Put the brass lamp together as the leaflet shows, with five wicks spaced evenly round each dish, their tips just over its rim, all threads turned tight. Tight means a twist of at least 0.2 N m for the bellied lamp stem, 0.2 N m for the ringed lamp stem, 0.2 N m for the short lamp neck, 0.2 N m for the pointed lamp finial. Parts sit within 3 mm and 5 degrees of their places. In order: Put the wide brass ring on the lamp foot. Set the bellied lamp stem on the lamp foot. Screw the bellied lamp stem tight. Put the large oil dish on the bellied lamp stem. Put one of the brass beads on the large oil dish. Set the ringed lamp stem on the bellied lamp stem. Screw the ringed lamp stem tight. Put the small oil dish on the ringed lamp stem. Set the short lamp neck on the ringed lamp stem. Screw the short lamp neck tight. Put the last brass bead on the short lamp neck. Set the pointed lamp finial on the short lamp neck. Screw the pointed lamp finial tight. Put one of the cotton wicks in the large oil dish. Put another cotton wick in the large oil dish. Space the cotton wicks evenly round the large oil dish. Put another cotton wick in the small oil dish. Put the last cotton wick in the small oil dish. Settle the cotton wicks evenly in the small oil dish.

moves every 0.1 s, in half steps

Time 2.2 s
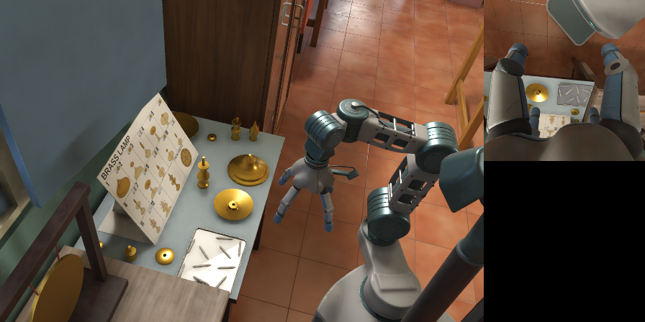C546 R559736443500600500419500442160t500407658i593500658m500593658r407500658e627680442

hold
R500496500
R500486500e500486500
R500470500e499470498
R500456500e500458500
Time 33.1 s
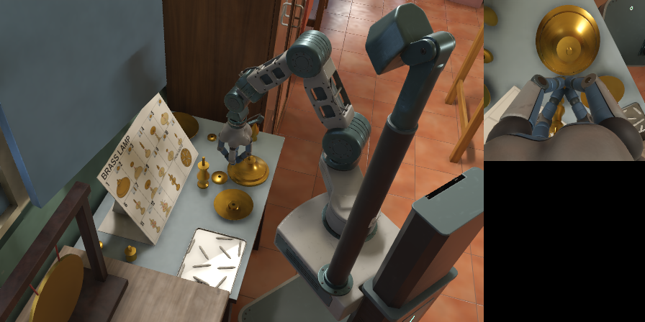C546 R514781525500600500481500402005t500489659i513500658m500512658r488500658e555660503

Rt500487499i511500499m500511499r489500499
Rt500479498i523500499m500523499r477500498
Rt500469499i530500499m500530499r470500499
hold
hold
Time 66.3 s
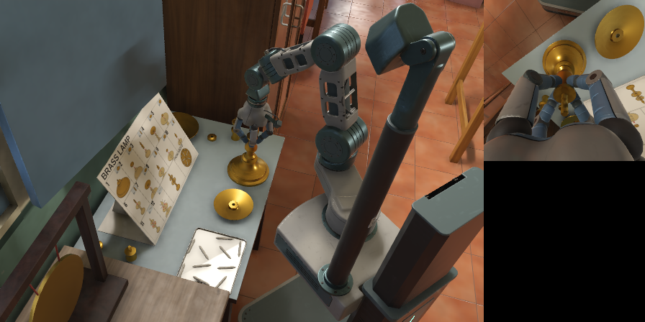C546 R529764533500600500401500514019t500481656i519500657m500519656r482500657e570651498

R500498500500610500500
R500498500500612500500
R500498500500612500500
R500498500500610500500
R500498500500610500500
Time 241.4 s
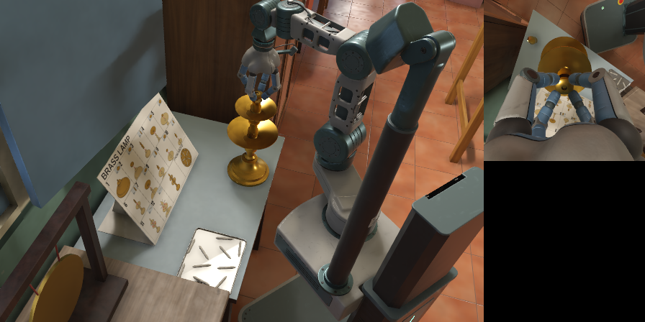C546 R528715533500600500451500413030t500475657i524500657m500524657r476500657e583647485

R500510500t500507498i488499495r513499494
R500510500
R500508500
R500508500
R500510500
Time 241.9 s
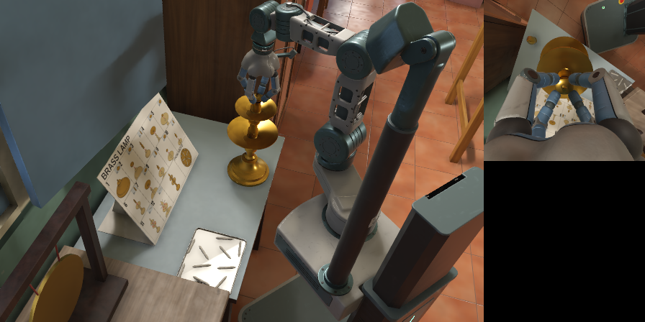C546 R528717533500600500451500413030t500475657i524500657m500524657r476500657e583647486

R500510500
R500508500t500507497i488499495r513499494
R500498500i488499495m499488494r513499494
R500498500i488499495m499488494r513499494
Ri488499494m499488494r513499494
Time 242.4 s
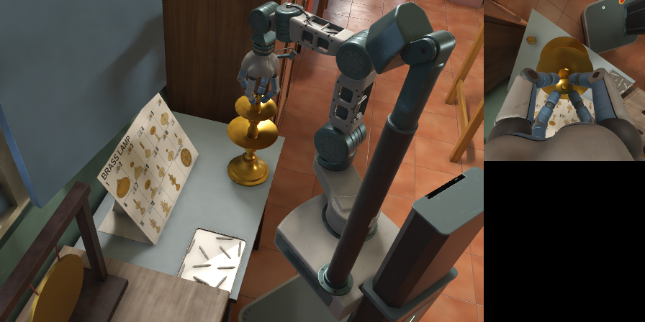C546 R528718533500600500451500413030t500475657i524500657m500524657r476500657e583647486

Ri488499494r513499494
Ri488499495m499488495r513499494
Ri488499495m499488495r513499494
Rt500503499i494499498m500494498r506499498
Rt500499500i500500499m500500499r499500500
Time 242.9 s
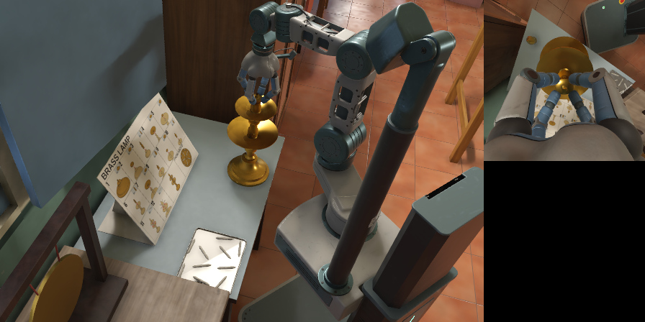C546 R528718533500600500451500413031t500475657i525500657m500525657r475500657e583647486

Rt500498500i502500500m500502500r498500500
Rt500496500i504500500m500504500r496500500
Rt500492500i508500500m500508500r492500500
Rt500492500r492500500
Rt500495500
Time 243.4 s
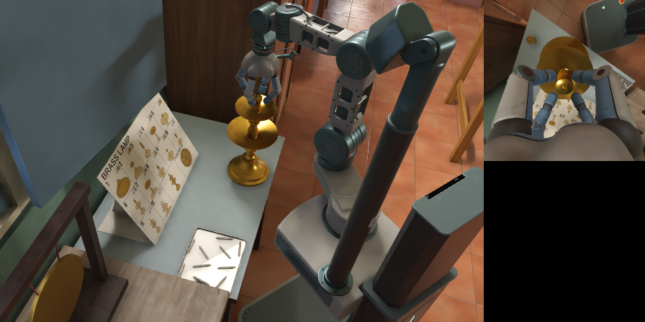C546 R528718533500600500451500413048t500466657i533500657m500533657r467500657e583647486

hold
R502488499
R503468501
R514458515500494500500
R533462535500486500500
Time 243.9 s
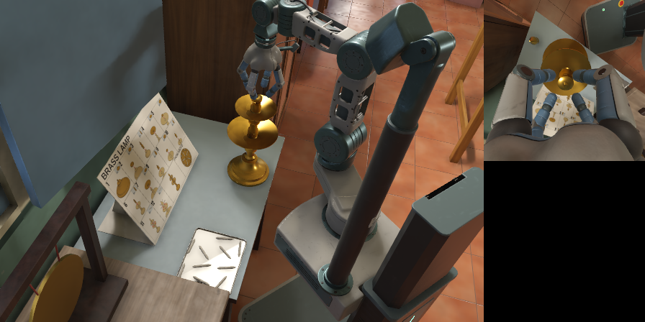C546 R530711535500600500454500411050t500465657i534500657m500534657r465500657e583647485

R548480557500480500500
R552506573500474500500
R539534579500470500500
R522554581500470500500
R507568577500474500500
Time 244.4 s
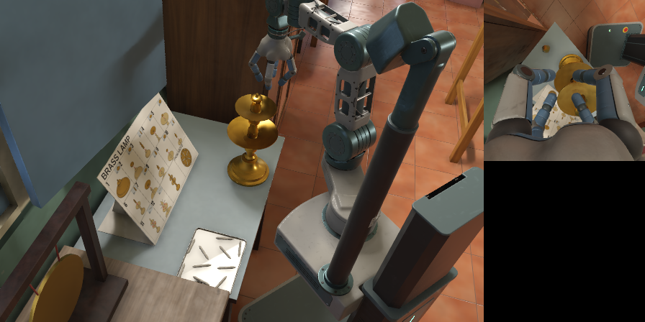C546 R540718554500600499477499403050t500465657i534500657m500534657r465500657e583648495

R492576575502476499500
R484580572503480501500
R480582568503482501500
R479586557503484501500
R480590546503488501500
